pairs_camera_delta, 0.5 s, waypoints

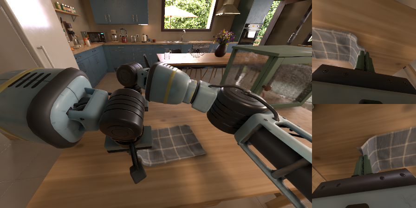R -92 84 444, -5 87 49, 99 -4 16, 3. L -76 154 344, -10 65 75, -99 4 -16, 3. Base. Head -8 35. Camera 1214, 0 -82 -57

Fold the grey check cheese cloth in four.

R: position x=+8 y=-11 z=-5 rotation rx=+0.0 ry=-0.1 rz=+0.2 grip=-3 | L: position x=+8 y=-13 z=-6 rotation rx=+0.0 ry=-0.1 rz=+0.1 grip=-2 | base forward=+0 left=+0 turn_left=+0.0 | head pan=+0.0 tilt=+0.1
